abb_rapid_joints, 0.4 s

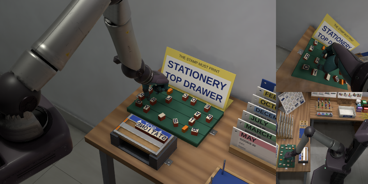R joints -3 59 5 104 7 -20 -11, 573 84 51, 0 0 -100, 99 13 0, 17, tips 15 24 124, 15 69 125, 6 43 74, -10 40 66, -21 39 59. Torso joints 817. Base. Camera -167 -778 1087, 46 59 -67, 77 -63 -3
MoveAbsJ [-3.1,59.4,5.2,103.7,7.2,-20.2,-10.7], vmax, fine, tool0;
g_MoveTo 17.2;
Set_thumb [15.2,24.2,124.1];
Set_index [14.9,69.5,125.3];
Set_middle [6.1,43.2,74.2];
Set_ring [-9.7,39.9,65.6];
Set_little [-21.2,39.0,59.2];
Set_torso [816.9];
Set_base [0.0,0.0,0.0];

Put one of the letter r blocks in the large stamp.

MoveAbsJ [-3.4,61.0,5.1,102.2,7.3,-20.3,-10.7], vmax, fine, tool0;
Set_thumb [15.3,24.1,124.1];
Set_index [14.7,69.2,125.2];
Set_middle [5.8,43.4,73.8];
Set_little [-20.8,38.8,58.8];
Set_base [0.0,0.1,0.0];
